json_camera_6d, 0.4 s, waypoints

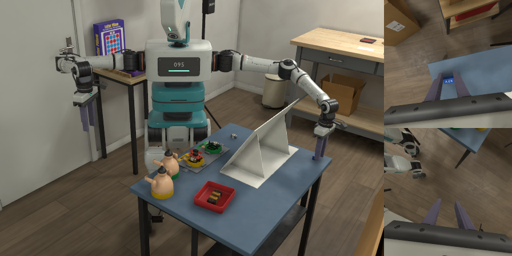R -450 -10 1666, -3 88 47, -27 44 -85, 43. L 604 132 1809, -2 88 47, -67 33 -66, 33. Base. Camera 979, 2 -88 -47
{"right": {"position": [-0.450, -0.010, 1.666], "rotation": [0.962, 0.149, -0.228, -0.271, 0.444, -0.854], "gripper": 0.043}, "left": {"position": [0.604, 0.132, 1.809], "rotation": [0.740, 0.330, -0.586, -0.672, 0.334, -0.660], "gripper": 0.033}, "base": [0.000, 0.000, 0.000]}

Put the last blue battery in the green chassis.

{"right": {"position": [-0.450, -0.010, 1.666], "rotation": [0.962, 0.149, -0.228, -0.271, 0.444, -0.854], "gripper": 0.043}, "left": {"position": [0.595, 0.003, 1.737], "rotation": [0.561, 0.397, -0.726, -0.828, 0.249, -0.503], "gripper": 0.024}, "base": [0.000, 0.000, 0.000]}
